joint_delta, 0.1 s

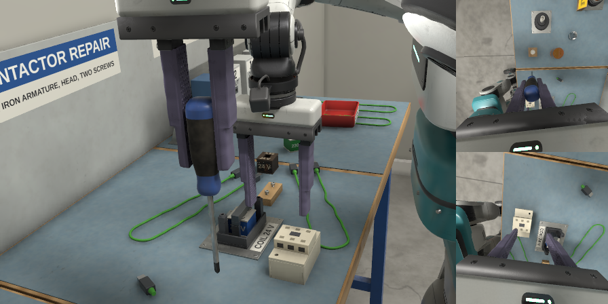R joints 105 -1 -98 96 -76 80 15, 344 82 101, 1 0 -100, 99 -17 1, 78. L joints 143 62 -114 108 -60 106 132, 368 318 287, 0 0 -100, 100 -5 0, 29. Torso joints 386. Base. Camera 218 734 478, 27 -88 -40, -96 -26 -7

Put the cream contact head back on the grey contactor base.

R497465503507500490541508 L500499500500500500500471
